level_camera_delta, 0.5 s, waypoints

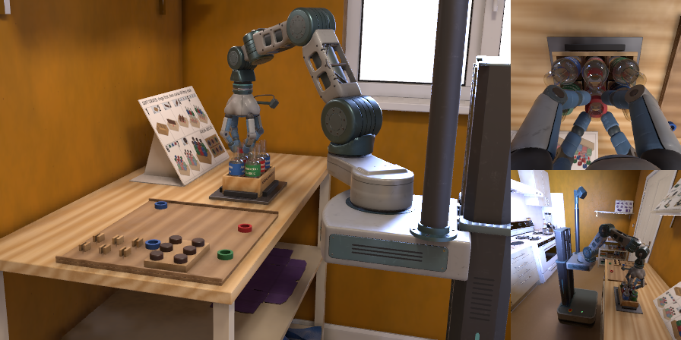R -34 388 1824, 0 100 0, -88 0 -48, 30, tips 0 -24 157, 25 0 157, 0 25 158, -24 0 157. Base. Camera 1331, 0 25 97, 100 -1 0

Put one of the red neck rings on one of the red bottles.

R500512500501501500485t500505498i492500497m500492497r507500497 B500500500
